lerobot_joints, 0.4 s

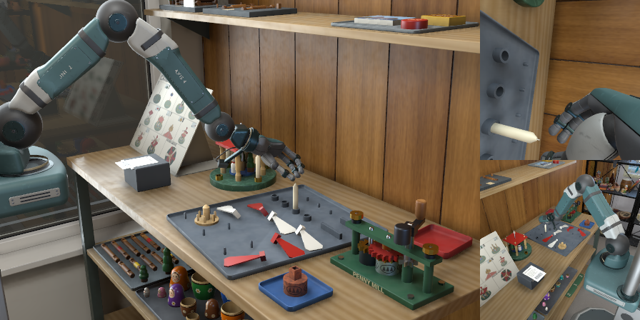R joints 19 42 104 -27 -61, 689 -240 115, 35 -68 -65, 90 42 5, 22, tips 15 28 124, 24 65 125, 7 65 125. Torso joints 637. Base. Camera -173 -1428 637, 48 82 -31, 86 -51 -3
{"j1.pos": 19.0, "j2.pos": 41.8, "j3.pos": 104.2, "j4.pos": -27.0, "j5.pos": -60.6, "grip.pos": 23, "thumb_x.pos": 15.3, "thumb_y.pos": 28.5, "thumb_z.pos": 124.3, "index_x.pos": 24.1, "index_y.pos": 64.9, "index_z.pos": 125.2, "middle_x.pos": 6.5, "middle_y.pos": 65.3, "middle_z.pos": 125.2, "t1.pos": 636.9, "forward.pos": 0.0, "left.pos": 0.0, "turn_left.pos": 0.0}

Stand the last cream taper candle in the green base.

{"j1.pos": 19.0, "j2.pos": 42.5, "j3.pos": 104.3, "j4.pos": -27.9, "j5.pos": -60.6, "grip.pos": 23, "thumb_x.pos": 15.4, "thumb_y.pos": 28.2, "thumb_z.pos": 124.3, "index_x.pos": 24.2, "index_y.pos": 64.7, "index_z.pos": 125.3, "middle_x.pos": 6.5, "middle_y.pos": 64.7, "middle_z.pos": 125.3, "t1.pos": 636.8, "forward.pos": 0.0, "left.pos": 0.0, "turn_left.pos": 0.0}
